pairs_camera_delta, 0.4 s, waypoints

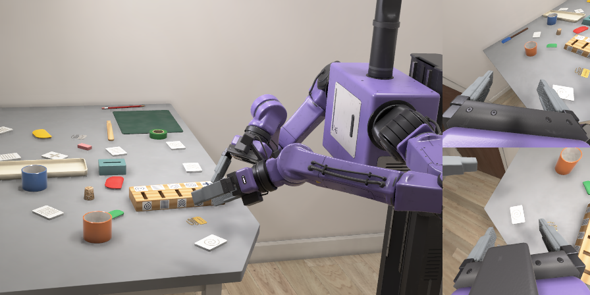R 29 94 1793, -44 87 -23, -78 -24 58, 94. L -28 109 1583, -87 35 33, 39 10 91, 94. Camera 801, 5 -94 -32

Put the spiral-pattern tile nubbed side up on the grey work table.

R: position x=+1 y=-4 z=+0 rotation rx=+0.1 ry=+0.0 rz=-0.1 | L: position x=+0 y=+0 z=+0
